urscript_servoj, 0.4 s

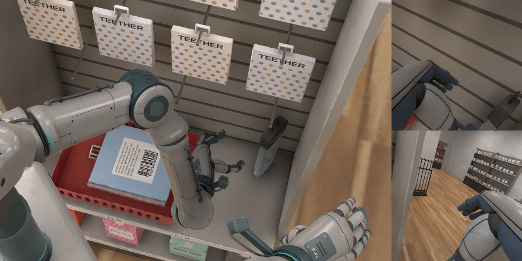R joints 152 87 63 143 53 80 -128, 450 -175 708, 38 31 -87, 93 -15 35, 93, tips 15 -10 122, 21 103 119, 4 105 123, -13 105 119, -28 102 98. L joints 82 2 26 84 6 107 16, 554 173 237, 88 3 -48, -1 -100 -7, 73, tips 15 -4 122, 21 -92 122, 4 -92 123, -12 -92 119, -28 -92 103. Torso joints 748. Camera 88 -342 1664, 26 37 -89, 85 -53 3
servoj([2.6610, 1.5133, 1.1074, 2.4886, 0.9212, 1.3931, -2.2312]) # right
rq_move(0) # right
set_thumb([0.015, -0.010, 0.122]) # right
set_index([0.021, 0.103, 0.119]) # right
set_middle([0.004, 0.105, 0.123]) # right
set_ring([-0.013, 0.105, 0.119]) # right
set_little([-0.028, 0.102, 0.098]) # right
servoj([1.4285, 0.0382, 0.4511, 1.4716, 0.0970, 1.8648, 0.2784]) # left
rq_move(55) # left
set_thumb([0.015, -0.004, 0.122]) # left
set_index([0.021, -0.092, 0.122]) # left
set_middle([0.004, -0.092, 0.123]) # left
set_ring([-0.012, -0.092, 0.119]) # left
set_little([-0.028, -0.092, 0.103]) # left
set_torso([0.748])

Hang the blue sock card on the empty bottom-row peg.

servoj([1.4219, 0.0131, 0.5360, 1.3477, 0.1558, 1.8505, 0.2586]) # left
rq_move(50) # left
set_thumb([0.015, -0.003, 0.122]) # left
set_index([0.021, -0.093, 0.123]) # left
set_middle([0.004, -0.093, 0.123]) # left
set_ring([-0.012, -0.093, 0.119]) # left
set_little([-0.028, -0.092, 0.102]) # left
